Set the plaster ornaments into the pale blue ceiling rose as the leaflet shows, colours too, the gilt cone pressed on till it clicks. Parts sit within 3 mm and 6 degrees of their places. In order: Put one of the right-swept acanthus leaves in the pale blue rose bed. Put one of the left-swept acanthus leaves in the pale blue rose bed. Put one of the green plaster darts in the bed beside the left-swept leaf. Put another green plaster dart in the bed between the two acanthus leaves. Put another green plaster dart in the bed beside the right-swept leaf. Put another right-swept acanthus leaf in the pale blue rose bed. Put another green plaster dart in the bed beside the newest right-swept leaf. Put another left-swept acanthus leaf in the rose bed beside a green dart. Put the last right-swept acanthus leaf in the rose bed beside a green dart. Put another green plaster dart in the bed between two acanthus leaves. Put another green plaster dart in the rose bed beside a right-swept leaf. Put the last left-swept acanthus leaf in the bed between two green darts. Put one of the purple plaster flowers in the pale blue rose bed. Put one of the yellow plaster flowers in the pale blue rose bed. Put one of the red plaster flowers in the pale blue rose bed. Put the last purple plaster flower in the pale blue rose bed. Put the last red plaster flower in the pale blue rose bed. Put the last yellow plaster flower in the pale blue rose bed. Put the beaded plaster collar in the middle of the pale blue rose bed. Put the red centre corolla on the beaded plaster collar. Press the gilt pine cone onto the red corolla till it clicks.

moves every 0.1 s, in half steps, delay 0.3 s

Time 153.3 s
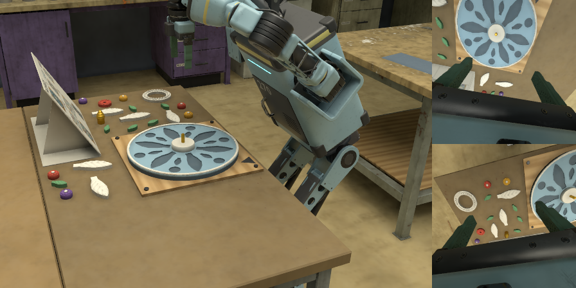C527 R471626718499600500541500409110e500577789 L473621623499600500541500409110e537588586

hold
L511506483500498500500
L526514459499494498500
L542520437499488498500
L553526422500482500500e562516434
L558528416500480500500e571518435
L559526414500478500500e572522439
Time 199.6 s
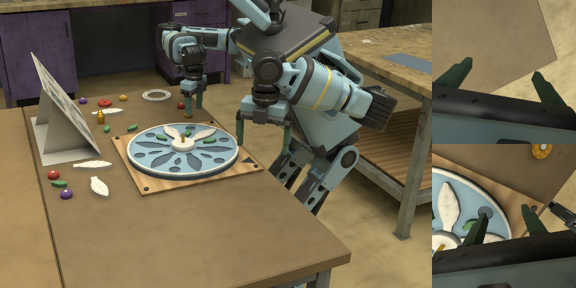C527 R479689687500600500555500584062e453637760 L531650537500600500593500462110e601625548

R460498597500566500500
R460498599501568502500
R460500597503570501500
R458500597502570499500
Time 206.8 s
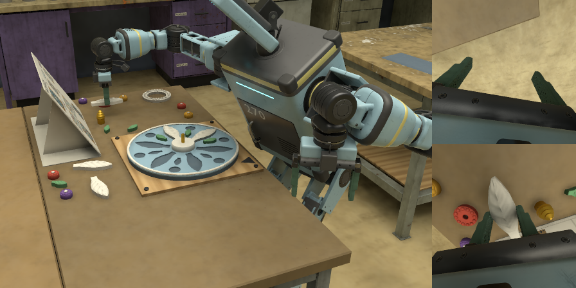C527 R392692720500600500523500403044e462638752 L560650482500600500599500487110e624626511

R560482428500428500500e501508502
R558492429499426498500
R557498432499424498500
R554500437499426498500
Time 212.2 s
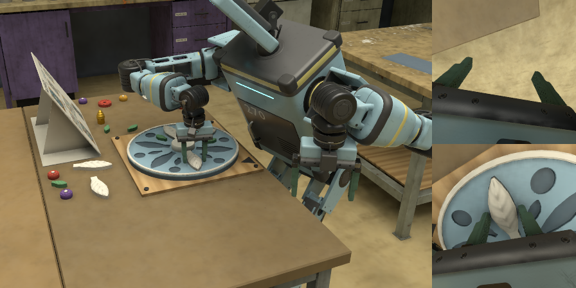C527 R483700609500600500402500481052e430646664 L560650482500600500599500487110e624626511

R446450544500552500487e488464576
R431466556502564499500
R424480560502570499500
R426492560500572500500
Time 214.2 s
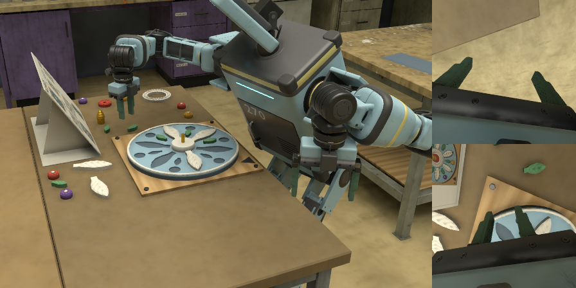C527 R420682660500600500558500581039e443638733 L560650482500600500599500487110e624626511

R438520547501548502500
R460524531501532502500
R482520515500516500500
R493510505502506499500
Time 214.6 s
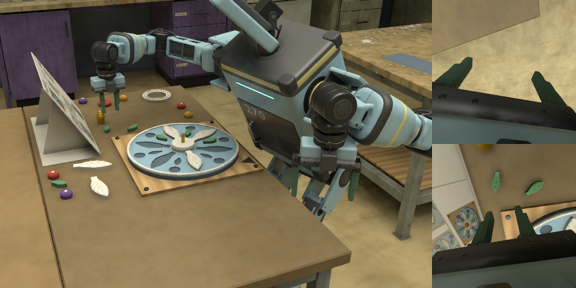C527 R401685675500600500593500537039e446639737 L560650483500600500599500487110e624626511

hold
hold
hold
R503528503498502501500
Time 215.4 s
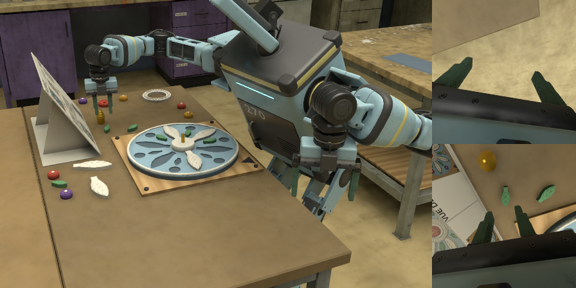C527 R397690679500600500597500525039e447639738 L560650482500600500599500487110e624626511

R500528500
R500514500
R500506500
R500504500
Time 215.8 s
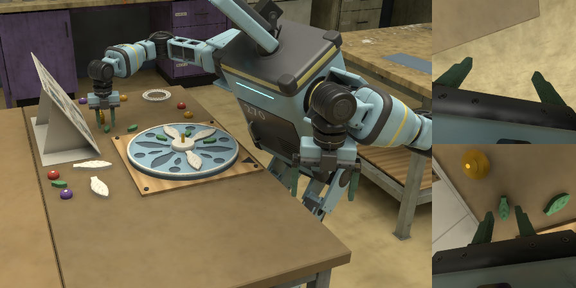C527 R398704680500600500597500524039e447641738 L560650482500600500599500487110e624626511

hold
hold
R500498500500500500479
hold
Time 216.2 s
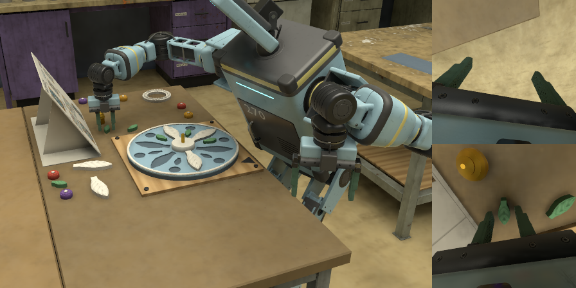C527 R398706680500600500597500524039e447642738 L560650482500600500599500487110e624626511

hold
hold
hold
R500500500500500500495
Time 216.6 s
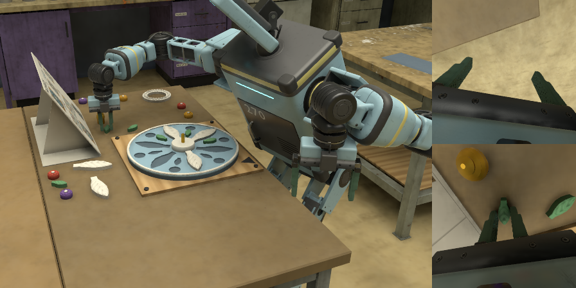C527 R398706680500600500597500524021e447642738 L560650482500600500599500487110e624626511

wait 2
R500472500
R500442500
R501428497
R506430494
R524450477
R544472457500502500500
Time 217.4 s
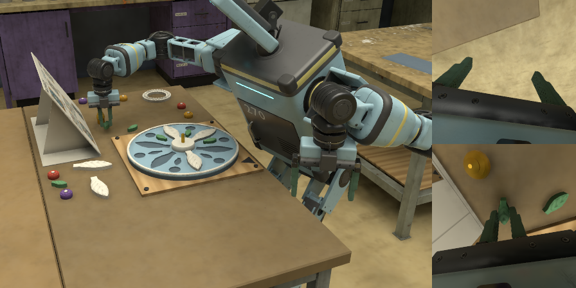C527 R398697680500600500597500524021e447640739 L560650482500600500599500487110e624626511

R560486441500504500500
R570492433500504500500
R573496430500504500500
R573498430500506500500
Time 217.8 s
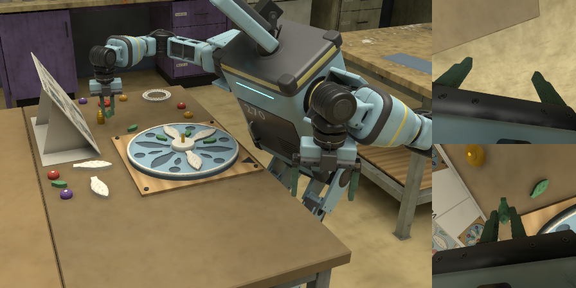C527 R403688675500600500597500523021e447640738 L560650483500600500599500487110e624626511

R573500430e472498461
R571502431499504498500
R571500431499506498500
R573500430499506498500
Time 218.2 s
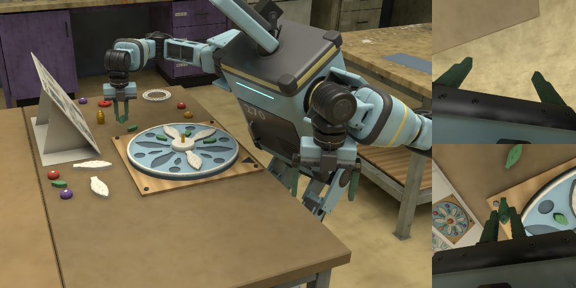C527 R421687657499600500598501519021e441640730 L560650482500600500599500487110e624626511

R572500428500506500500
R572500428500506500500
R571500431500506500500
R571500431500506500500
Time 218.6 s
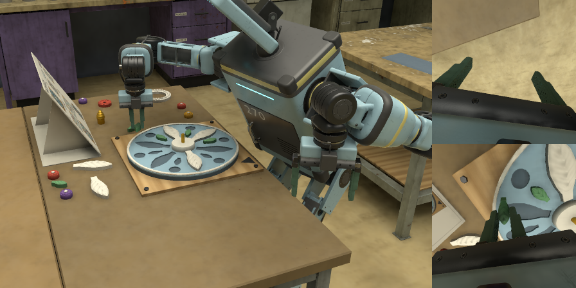C527 R435687643500600500599500516021e435641720 L560650482500600500599500487110e624626511

R571502431
R571504431499504498500e490500400
R570508433499504498500e496500404
R563512438500504500500
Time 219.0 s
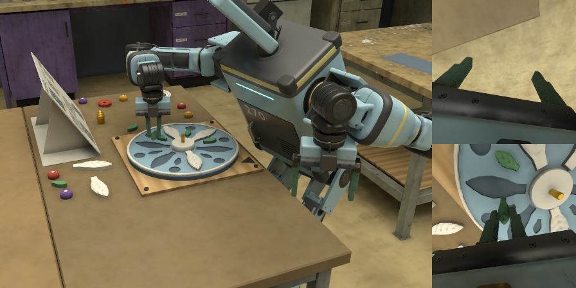C527 R451687627499600500599501511021e428643700 L560650482500600500599500487110e624626511

R546518456
R527518474
R513512489497502499500
hold
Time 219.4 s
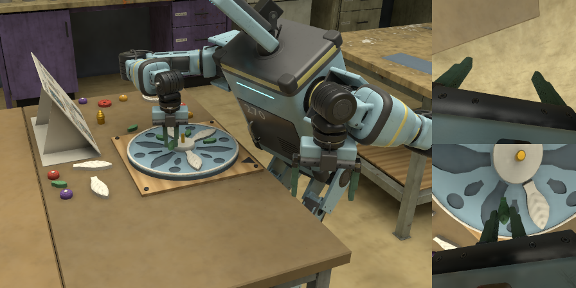C527 R467689611500600501600500508021e428644675 L560650482500600500599500487110e624626511

hold
hold
R499512496500498500500
R499522496
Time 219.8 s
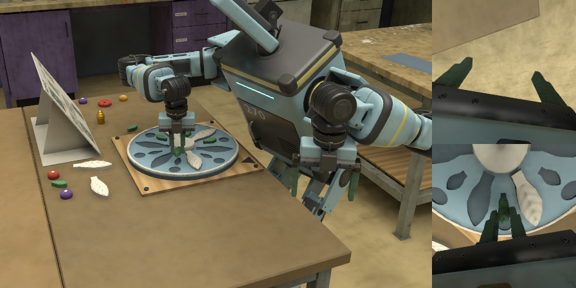C527 R470691609500600500600500507021e428645673 L560650483500600500599500487110e624626511

R499526498500498500500
R500526500
R500520500
R500514500
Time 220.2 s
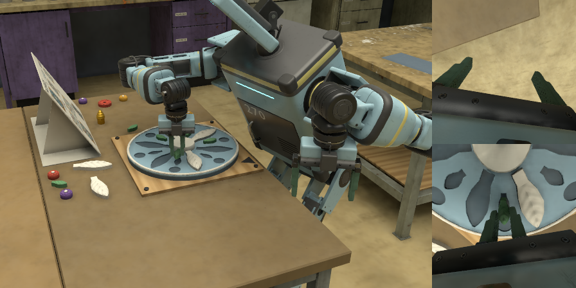C527 R470694609500600500600500508021e428646673 L560650482500600500599500487110e624626511

R500510500
R500508500
hold
hold
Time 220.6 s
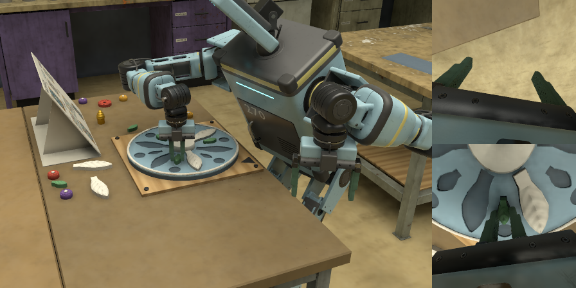C527 R470698608500600500600500508021e428649673 L560650482500600500599500487110e624626511

hold
hold
R499504498500500500510
R499504498500500500508
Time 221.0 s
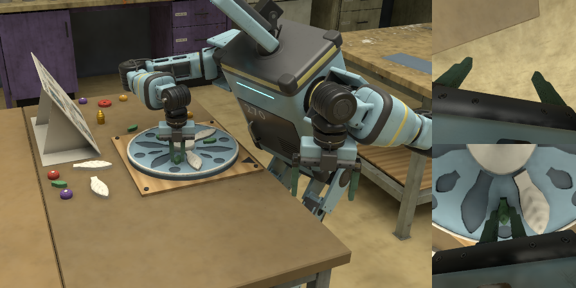C527 R470699609500600500600500508021e428649673 L560650483500600500599500487110e624626511

hold
hold
R500486500
R497464499
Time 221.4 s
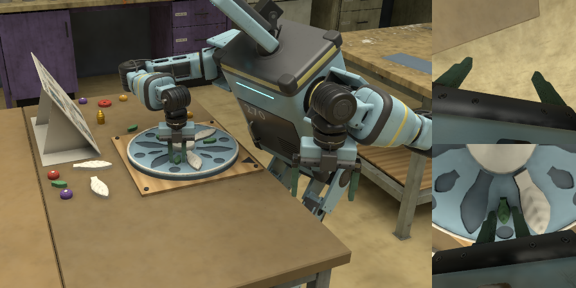C527 R470700608500600500600500508029e428650673 L560650482500600500599500487110e624626511

R484454491500496500533
R460462476500490500500
R436474463500484500500e499476496
R422484453502478499500
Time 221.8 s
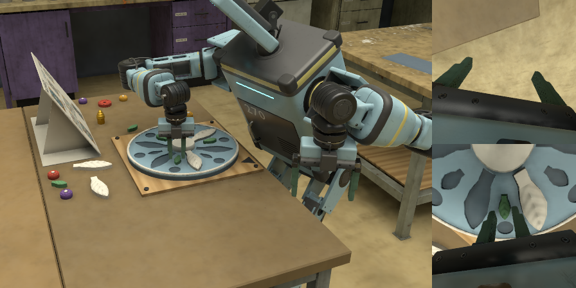C527 R469694608500600500600500509029e428648673 L560650482500600500599500487110e624626511

R415492449500474500500
R412496448500472500500
R413498450500472500500
R414500447498472501500
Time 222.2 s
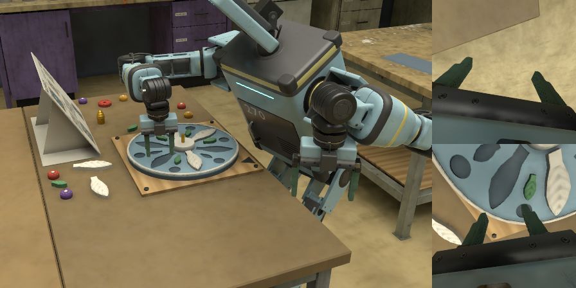C527 R452689598500600500597500525062e428643671 L560650482500600500599500487110e624626511

R414502447499472503500e508490463
R414502447499474503500e512488456
R415504449498476501500e515492452
R418510452498478501500
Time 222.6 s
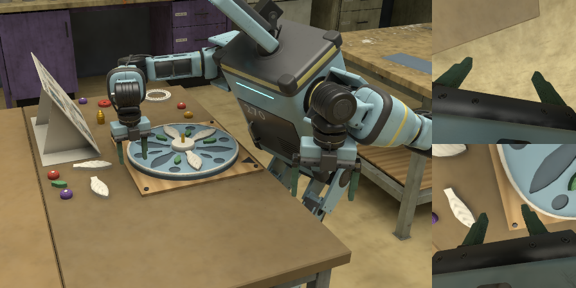C527 R435689588501600500590499543062e429643666 L560650482500600500599500487110e624626511

R434514462499484503500
R456516471499490503500
R476516485501494502500
R490510495
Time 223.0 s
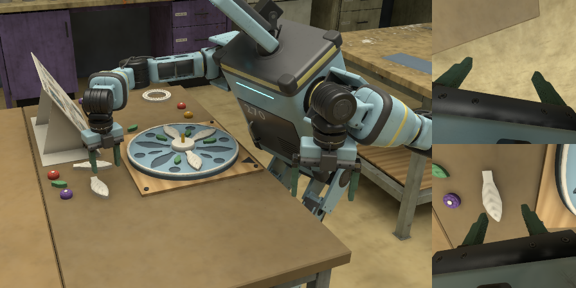C527 R416690578501600500581499558062e432641654 L560650482500600500599500487110e624626511

hold
R500500500
hold
R501510502
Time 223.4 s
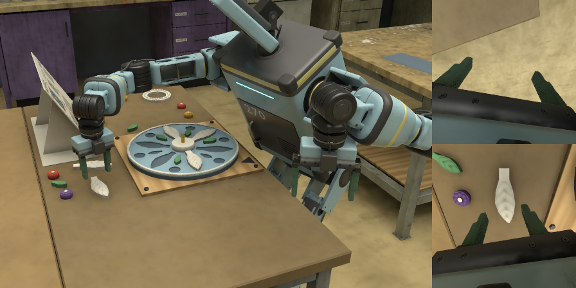C527 R412693575500600500579500561062e435642648 L560650482500600500599500487110e624626511

R499530504
R498544507500502500500
R498546505
R499538503
R502530499
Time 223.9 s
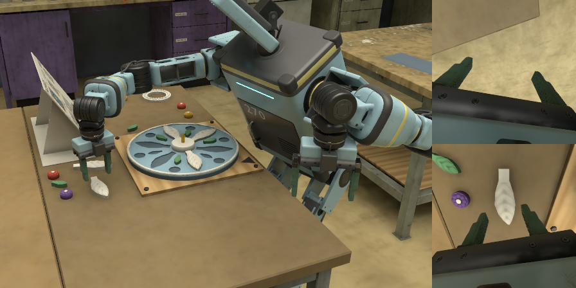C527 R412696576500600500579500561062e435643649 L560650482500600500599500487110e624626511

R502518499
R500510500
R500504500
R500502500
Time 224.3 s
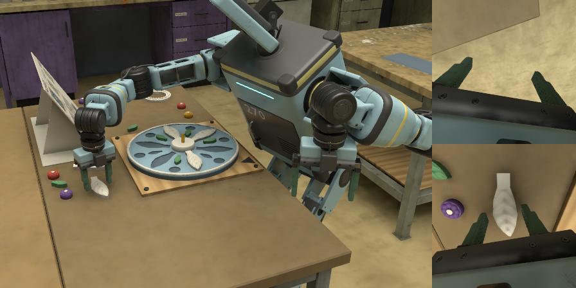C527 R411704577500600500579500561062e435648650 L560650482500600500599500487110e624626511

hold
R500500500500500500480
hold
hold
